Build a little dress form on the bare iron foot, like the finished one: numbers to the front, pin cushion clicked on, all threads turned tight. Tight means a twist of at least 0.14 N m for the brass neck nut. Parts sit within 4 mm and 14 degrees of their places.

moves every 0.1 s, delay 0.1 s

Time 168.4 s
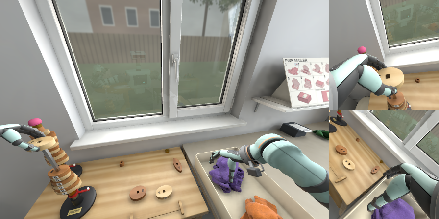C526 R555603322481598491455500589077t512495605i518584605m504584605e621590257 L396564319542586528556499417049t512492605i518432605m504429605e367576237 E503518

L501510499e503511500
L501506499e502507501
hold
hold
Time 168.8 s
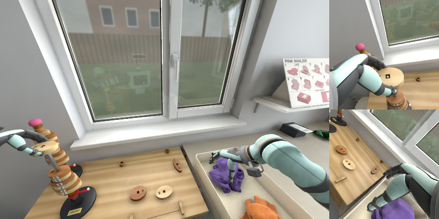C526 R555603322481598491455500589077t512495605i518584605m504584605e621590257 L397569320542586528556499417049t512492605i518432605m504429605e368581237 E503518

hold
L500511498
L500524498
L501532499t503479497m500507499
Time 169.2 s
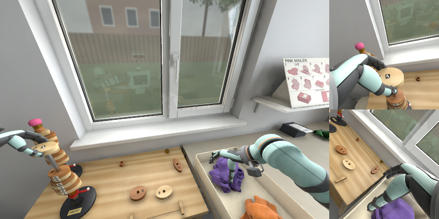C526 R555603322481598491455500589077t512495605i518584605m504584605e621590257 L396571320542586528556499417049t512492605i518432605m504429605e368583236 E503518

L501535500e513533495
L501535499e515534495
L502531499e515529494
L502524499e512521496
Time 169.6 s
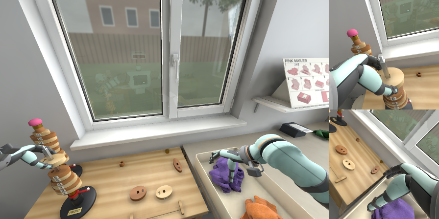C526 R555603322482598491455500589077t512495605i518584605m504584605e621590257 L397587320542586528556499417049t514492605i518431605m504429605e374597233 E503518

L501516499t501484499i499510499m500505500e509514497
L500508499t500495500i500504500m500502500e505507499
Lt500501500i500499500m500499500e501502501
Lt500501500i500499500
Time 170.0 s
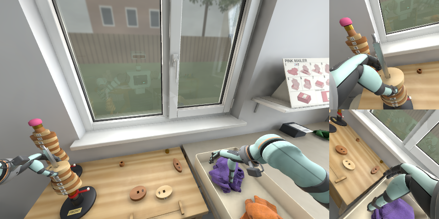C526 R555603322481598491455500589077t512495605i518584605m504584605e621590257 L397595320542586528556499417050t514493605i518431605m503429605e378604231 E503518

Lt500501500i500498500m500498500
L501498499t500502500i500498500m500497500
Lt500505500i500493500m500494500
Lt500509500i500489500m500491500
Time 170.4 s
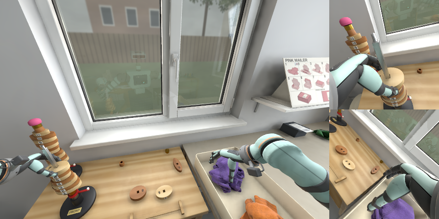C526 R555603322481598491455500589077t512495605i518584605m504584605e621590257 L397595320542586528556499417054t514495605i518429605m503427605e377604231 E503518

hold
Lt499504500
hold
hold
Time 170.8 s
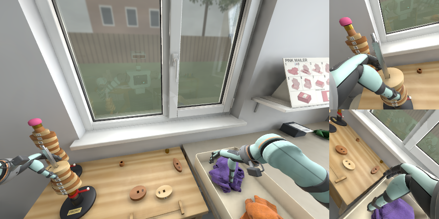C526 R555603322481598491455500589077t512495605i518584605m504584605e621590257 L397595320542586528556499417073t513503605i518418606m503418605e377604231 E503518

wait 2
L496486495500501501500
L492471493499504501500
L494459494498513503500e483466509
L500453497498522505500e484460518
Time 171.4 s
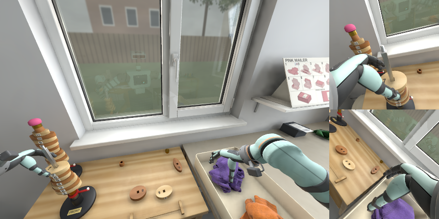C526 R555603322481598491455500589077t512495605i518584605m504584605e621590257 L395587318542587525552499415073t513503605i518418606m503418605e374598231 E503518

L509455501498526507500e487458522
L519462504498527508500e491461525
L528475504499528507500e496472523
L534490501500528507500e501485522
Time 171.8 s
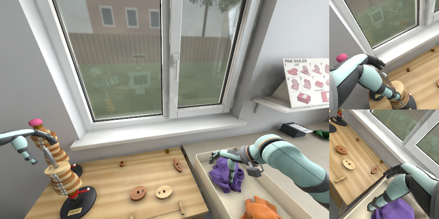C526 R555603322482598491455500589077t512495605i518584605m504584605e621590257 L400570319538592505515500401073t513503605i518418605m503418605e368581240 E503518

L536503495501528507500e504499518
L536512489501528507500e506509515
L538515483502527507500
L539515479503526506500
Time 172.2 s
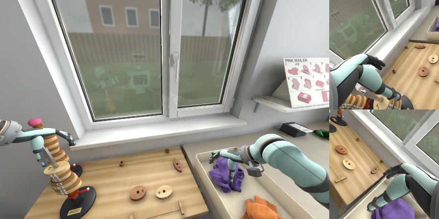C526 R555603322482598491455500589077t512495605i518584605m504584605e621590257 L415573315527596492472499404073t513503605i518418605m503418605e369578248 E503518

L534513479502521504500
L528509481502515503500
L516504488501508501500
L505500495500503500500
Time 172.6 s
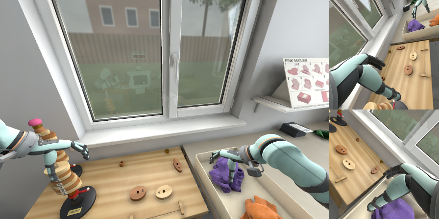C526 R555603322481598491455500589077t512495605i518584605m504584605e621590257 L428578307517598489447500415073t513503605i518418605m503418605e371581250 E503518

hold
hold
R500496499e504490499 L501497499e497492496
R500489498e509469497 L501489498e490466483
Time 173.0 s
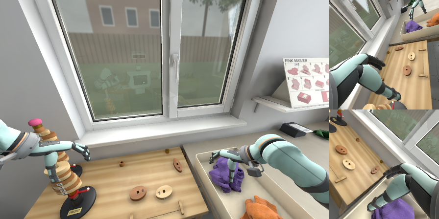C526 R555603322481598491455500589077t512495605i518584605m504584605e621590257 L429578307517598489446500416073t513503605i518418605m503418605e371582250 E503518

R501480497501500500500e510454495 L500480497e487444475
R501473497e508450495 L500474497501500500500e490438477
R501473498e505454497 L500473497e495442482
R501476500e502462498 L500476499e498452487
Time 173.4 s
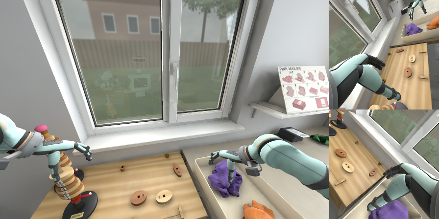C524 R555602326482598492454499589077t512495605i518584605m504584605e625581259 L429577311517598489446500416073t513503605i518418605m503418605e367569246 E503518

R501481501e500471498 L500481501e499462491
R500483500e499474498 L500483501e500465492
R500482499e499472498 L500482500e501463492
R500484499500500500500e499472498 L500484499e501463493
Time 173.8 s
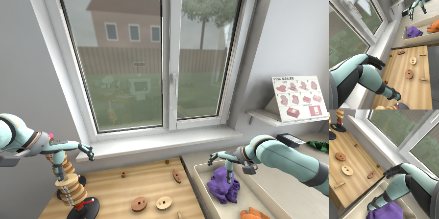C522 R556603330481598491455499589077t512495605i518584605m504584605e626575262 L429578316517598489446500416073t513503605i518418605m503418605e366559245 E503518

Re499479499 L500491499e501470495
Le501484497
hold
hold
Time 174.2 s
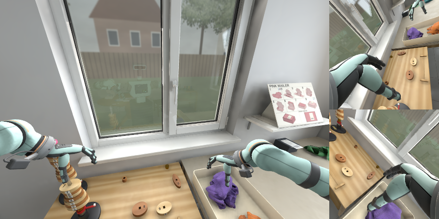C521 R556607333481598491455500589077t512495605i518584605m504584605e626573264 L429582319517598489446500416073t513503605i518418605m503418605e367553246 E503518

hold
R500497499500500500500 L500497498500500500500
B502501494
B508503480
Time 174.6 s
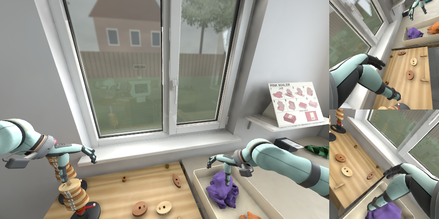C521 R556606333481598491455500589077t512495605i518584605m504584605e626573264 L429581318517598489446500416073t513503605i518418605m503418605e367552245 E503518

B516506463
L500500503 B522508449
B526508441
B526508440
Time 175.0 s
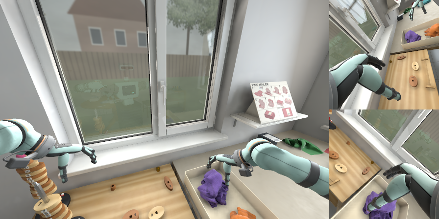C521 R556606334481598491455499589077t512495605i518584605m504584605e625573267 L429581319517598489446500416073t513503605i518418605m503418605e367552242 E503518

B523508447
B518506459
B510503476
hold
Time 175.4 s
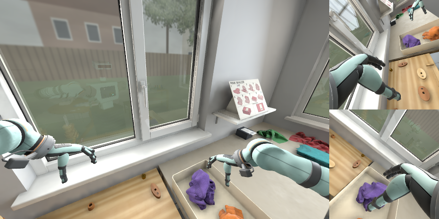C521 R556606332482598491455500589077t512495605i518584605m504584605e626572262 L429582318517598488446500416073t513503605i518418605m503418605e367552242 E503518

hold
hold
hold
hold
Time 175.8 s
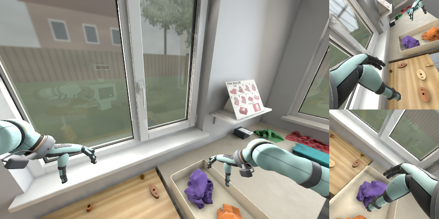C521 R556606333481598491455499589077t512495605i518584605m504584605e626572265 L429581318517598489446500416073t513503605i518418605m503418605e367553246 E503518

hold
hold
hold
hold
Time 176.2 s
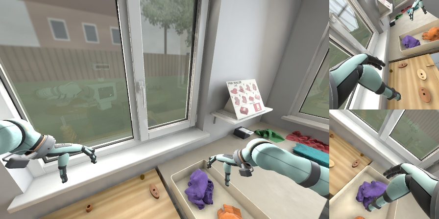C521 R556606333481598491455500589077t512495605i518584605m504584605e626573263 L429581318517598489446500416073t513503605i518418605m503418605e367552245 E503518

R501498498
R500499499 E506505
R500499500 E527518
E559539
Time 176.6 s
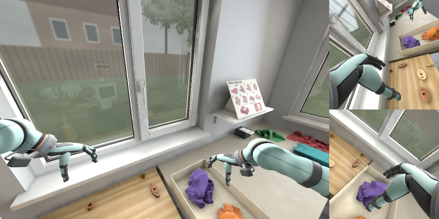C522 R557606332481598491456500590077t512495605i518584605m504584605e626572262 L431581320517598489444500417073t513503605i518418605m503418605e367552247 E504518

E592560
E616576
E626582
E619577
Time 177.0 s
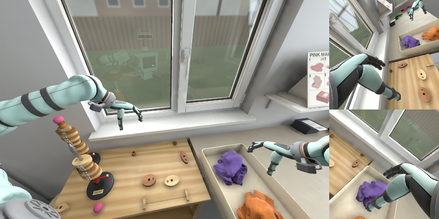C536 R594600303479598499494500600077t512495605i518584605m504584605e630566212 L472575340511598483417500444073t513503605i518418605m503418605e385546298 E526533

E597563
E562540
hold
hold
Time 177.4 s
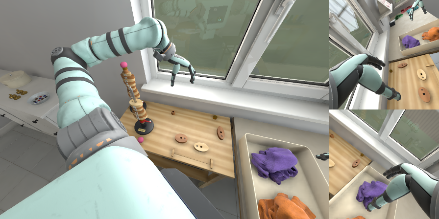C550 R616595264481598507533500594077t512495605i518584605m504584605e615561165 L518570345504598480402500481073t513503605i518418605m503418605e422541339 E549548

hold
hold
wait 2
L513501499499504500500t500502500i500498500m500498500e514505510
L527503499498509500500
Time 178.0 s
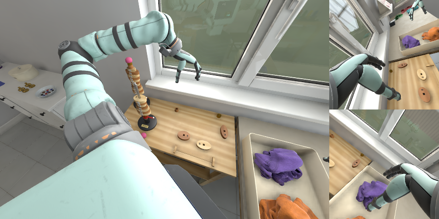C551 R617595261481598508535500594077t512495605i518584605m504584605e613561163 L520570345503598480401500483073t513503605i518418605m503418605e425541341 E551549

L539506498498514500500
L551511494497519499500
L555516486497523499500
L552522478497526500500
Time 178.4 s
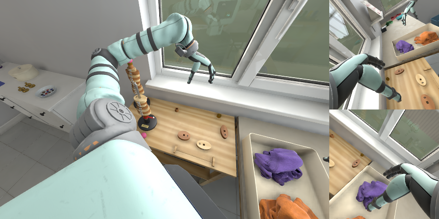C551 R617595261481598507535500594077t512495605i518584605m504584605e613561163 L537573344499597475400500504077t513505605i518416605m503417605e445553352 E551549

L541528471496528501500
L527534466496529501500
L512539464496528501500
L501540465496528501500
